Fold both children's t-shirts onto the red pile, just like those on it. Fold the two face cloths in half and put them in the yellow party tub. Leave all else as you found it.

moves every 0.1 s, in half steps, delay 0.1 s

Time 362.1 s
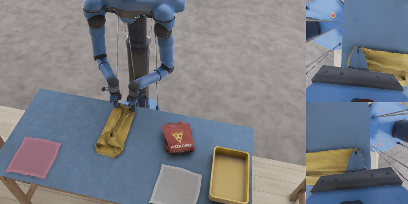C550 R440920592502600493520507598003e407868669 L471920583495600494478493403003e531869642

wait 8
R497490495496500502500 L500490496497500499500
R496472489490500503500 L498474488491500500500
R496458480486500503500 L495460478488500502500
R495448473484500504500 L495450473486498503500
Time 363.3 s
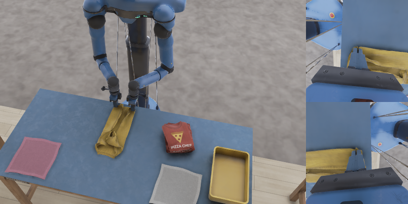C550 R439918591501599489520510597003e407868670 L470918582495599490478490403003e531869642

R493446470484500504500 L494446469483498502500
R493446467484500504500 L492446465483500502500
R491448464484500504500 L491448464484500504500
R491450462486500503500 L491450462484500504500
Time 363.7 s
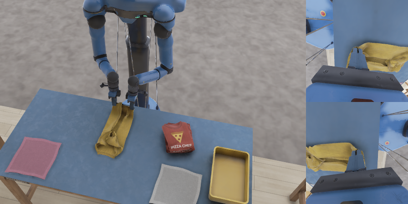C550 R438906584498597477520523595003e408869668 L469906575493597479479478405003e530869641

R492452461488500502500 L491452462486500503500
R491454459488500502500 L490452460489500501500
R490454457489500501500 L490454457491500500500
R490454457492500502500 L489454456490500503500
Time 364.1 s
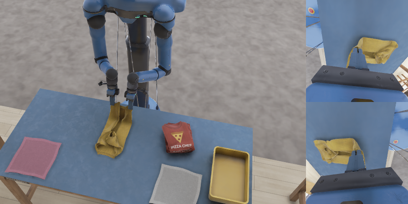C550 R436895575496594467519533593003e410870663 L467895567490595469480468407003e525870637

R488456454490500503500 L488458454490500503500
R489460451490500503500 L489460451492500502500
R489466451 L489464451494500501500
R488470449496500502500 L488470449496500500500
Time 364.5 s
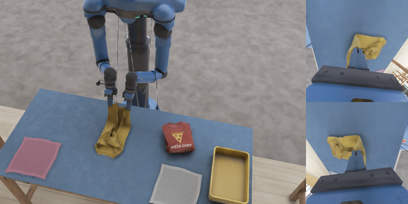C550 R434885565495592461518539590003e414870654 L465885556489592463481462410003e518870630

R489472447 L487474448
R488474445 L487474448
R486478446 L488478449
R488482449 L489482451
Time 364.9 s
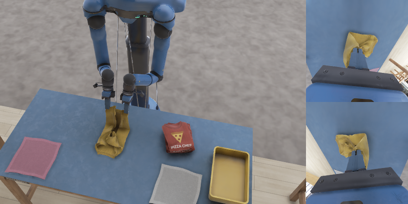C550 R431879553494591460518540590003e417869641 L462879545489592462481460410003e510869620

R492488461 L492488461498500501500
R495492475 L495492473
R498494488 L496494489
hold
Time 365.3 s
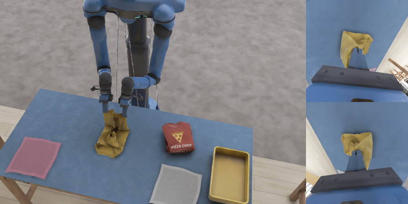C550 R429876544494592460518540590003e419867632 L460876536488592461481460410003e506867613

hold
hold
hold
hold
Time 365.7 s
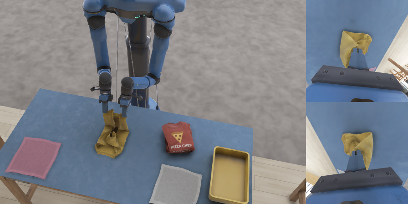C550 R429876544494591460518541590003e419867632 L460876536488591461481460411003e506867612

hold
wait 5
R496502484504500498500 L498502483504500498500
R491504466508500498500 L493502467508500498500
R487508450511500496500 L487506452511500499500
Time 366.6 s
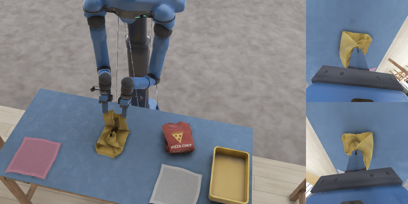C550 R429876543495592461518540590003e419867630 L460876535489592462481461410003e505866611

R485512440513500495500 L484512442512500498500
R485514440514500497500 L486514441514500497500
R484514442514500497500 L487514443514500497500
R486518446514500497500 L488516445514500497500
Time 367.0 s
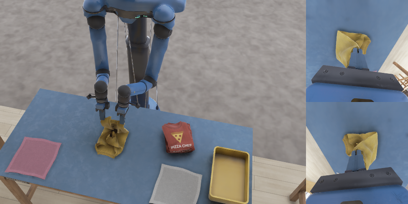C550 R426879530497596471519529594003e419862616 L457879523491595472480470407003e499862599

R487522448514500497500 L487520448515500499500
R486528449516500496500 L488528449517500498500
R486532449516500496500 L486534449516502496500
R487536450516500496500 L486536449516500496500
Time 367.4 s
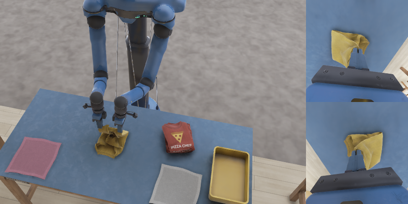C550 R423884518500598483520517596003e417854603 L454884511493598484479483404003e494854586

R487538452516500496500 L487538452516500496500
R489538456519500497500 L489538458517500498500
R491534462517500498500 L489534463517500498500
R492526473512500498500 L494528472514500497500
